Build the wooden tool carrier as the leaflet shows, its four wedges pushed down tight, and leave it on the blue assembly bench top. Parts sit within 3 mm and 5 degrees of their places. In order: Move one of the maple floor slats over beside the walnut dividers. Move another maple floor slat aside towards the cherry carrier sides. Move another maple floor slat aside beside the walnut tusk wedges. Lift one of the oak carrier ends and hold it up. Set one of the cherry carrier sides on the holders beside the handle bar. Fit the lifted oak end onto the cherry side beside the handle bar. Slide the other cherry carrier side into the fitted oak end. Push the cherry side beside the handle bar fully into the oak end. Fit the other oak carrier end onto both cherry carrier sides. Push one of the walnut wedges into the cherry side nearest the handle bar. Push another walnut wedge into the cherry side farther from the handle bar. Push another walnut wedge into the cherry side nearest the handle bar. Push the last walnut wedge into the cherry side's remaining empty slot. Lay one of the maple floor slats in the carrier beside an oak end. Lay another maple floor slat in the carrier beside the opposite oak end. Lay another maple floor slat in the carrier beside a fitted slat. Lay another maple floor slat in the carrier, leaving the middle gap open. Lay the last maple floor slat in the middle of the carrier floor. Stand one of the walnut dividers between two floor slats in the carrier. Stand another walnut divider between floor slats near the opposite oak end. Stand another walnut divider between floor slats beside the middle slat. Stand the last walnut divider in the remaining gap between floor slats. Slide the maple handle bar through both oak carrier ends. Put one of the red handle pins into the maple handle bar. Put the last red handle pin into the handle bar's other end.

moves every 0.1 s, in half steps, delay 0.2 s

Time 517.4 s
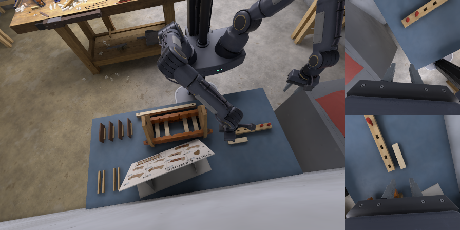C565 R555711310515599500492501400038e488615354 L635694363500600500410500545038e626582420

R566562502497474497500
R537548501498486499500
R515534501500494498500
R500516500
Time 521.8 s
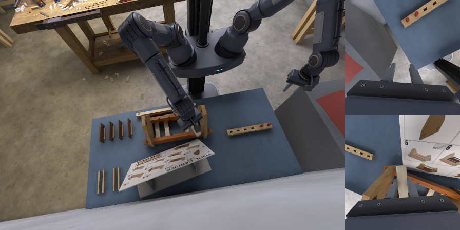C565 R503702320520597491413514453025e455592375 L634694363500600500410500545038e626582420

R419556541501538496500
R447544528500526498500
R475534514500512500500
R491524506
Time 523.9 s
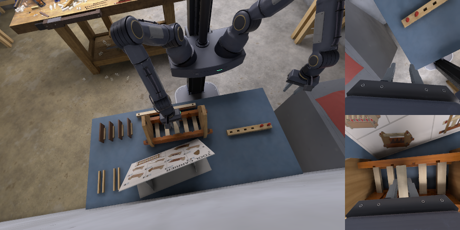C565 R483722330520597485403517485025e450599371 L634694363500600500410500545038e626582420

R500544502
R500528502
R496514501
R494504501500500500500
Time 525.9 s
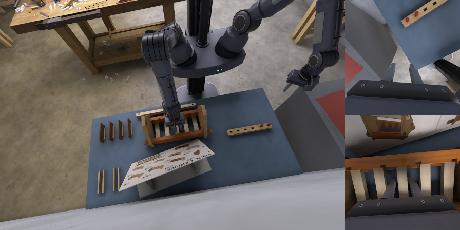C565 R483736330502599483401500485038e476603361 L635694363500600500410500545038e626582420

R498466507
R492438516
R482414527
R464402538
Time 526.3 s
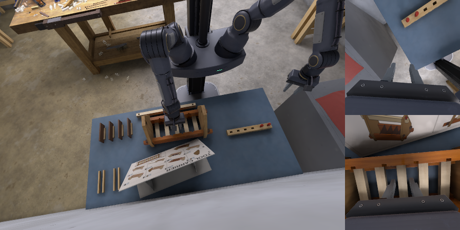C565 R483732331502598483401500485038e475600362 L635694363500600500410500545038e626582420

R442404549
R423408556
R408418554
R394426547
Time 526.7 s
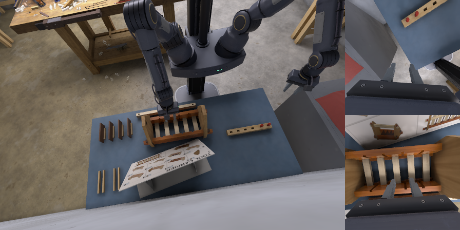C565 R472710341502598483401500485038e461582385 L635694363500600500410500545038e626582420

R385436537
R377448526
R370462516
R365476504
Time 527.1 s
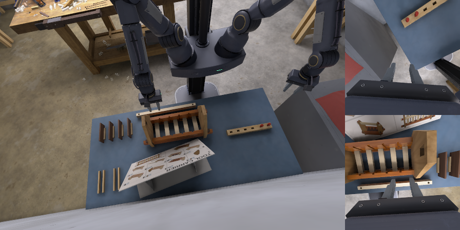C565 R449696349502598483401500485038e449576406 L634694363500600500410500545038e626582420

R365488496500500500500
R361500489
R366510482e446540474
R368522475
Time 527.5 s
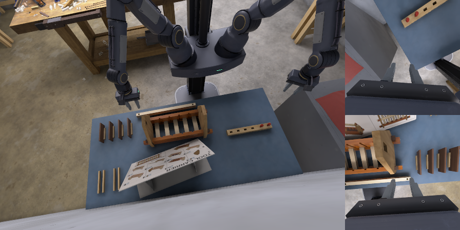C565 R424693349503598483401500485038e444577409 L634694363500600500410500545038e626582420

R369532471
R376546465
R383556459
R392566455
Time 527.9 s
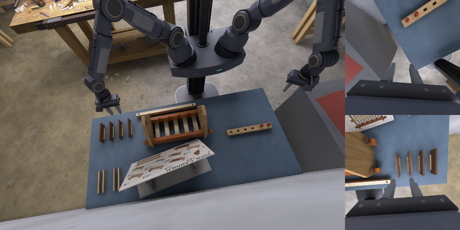C565 R394700342503599483401501485038e429592400 L634694363500600500410500545038e626582420

R401572450
R409576450
R425566455
R440552465
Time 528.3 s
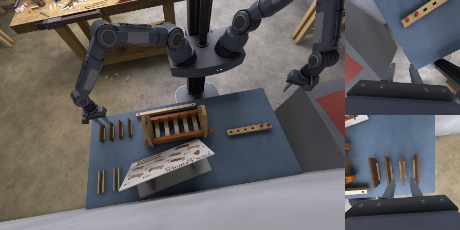C565 R372714333503599483401501485038e417615390 L634694363500600500410500545038e626582420

R461534475
R480516486
hold
hold
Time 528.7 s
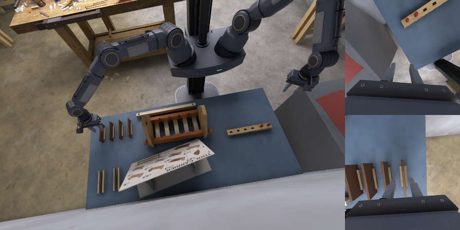C565 R363723327503599483401501485038e414630386 L634694363500600500410500545038e626582420

R502498500
hold
hold
R501516498
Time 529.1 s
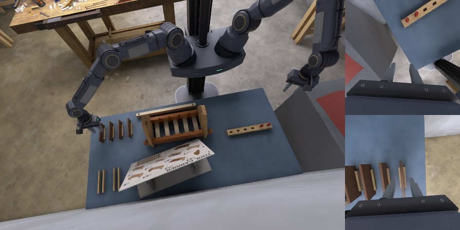C565 R363723327503598483401500485038e414632385 L634694363500600500410500545038e626582420

R503534495
R502542493
R502534493
R503520497
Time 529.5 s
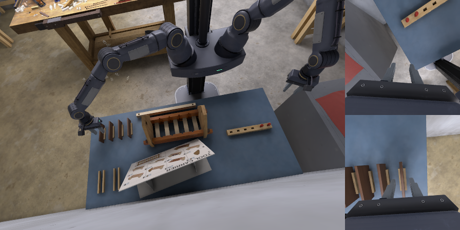C565 R363729326503598483401500485038e414637383 L634694363500600500410500545038e626582420

hold
hold
hold
hold
hold
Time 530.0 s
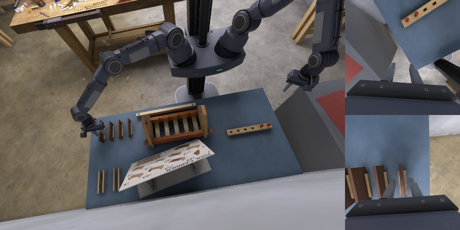C565 R363732325502598483401500485038e414640383 L634694363500600500410500545038e626582420

R501496504
hold
hold
R502498501
hold
R502498501500500500462
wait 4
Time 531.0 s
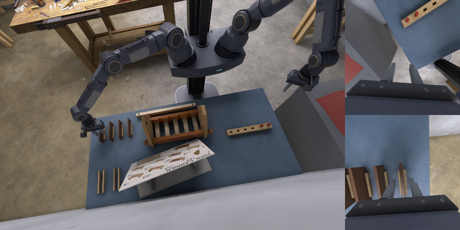C565 R363732325503599483401500485038e414639383 L634694363500600500410500545038e626582420

hold
hold
hold
R503486503
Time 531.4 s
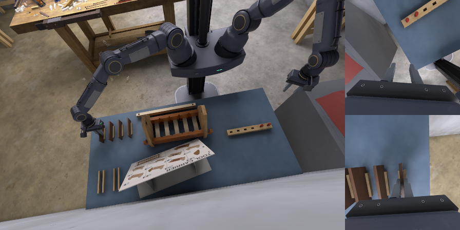C565 R363732325503599483401500485008e414639383 L634694363500600500410500545038e626582420

R509464502
R525434502
R552408502
R565388503
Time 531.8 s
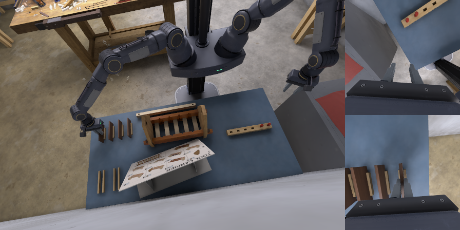C565 R363729325502598483401500485007e414636383 L634694363500600500410500545038e626582420

R575378502
R580380505
R586384506
R592392504
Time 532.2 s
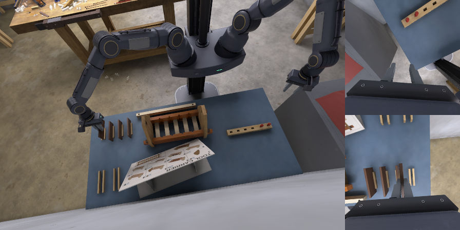C565 R377705325502598483401499485007e423607388 L634694363500600500410500545038e626582420

R600396504
R606406505
R613414505
R619426506
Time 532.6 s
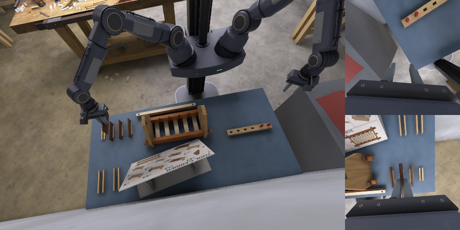C565 R394686325502598483401499485007e432592394 L634694363500600500410500545038e626582420

R625436506
R631458505
R633484506
R631518507
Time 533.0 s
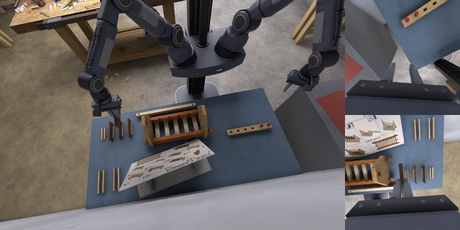C565 R422669326502598483401499485007e446578404 L634694363500600500410500545038e626582420

R624546509
R617574508
R603592508
R584604508
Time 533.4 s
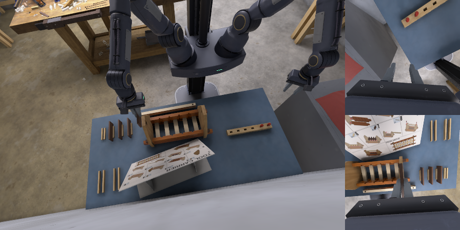C565 R448675327502599483401499485007e450576403 L634694363500600500410500545038e626582420

R565610506
R536606503
R506602501e497548431
R485580499
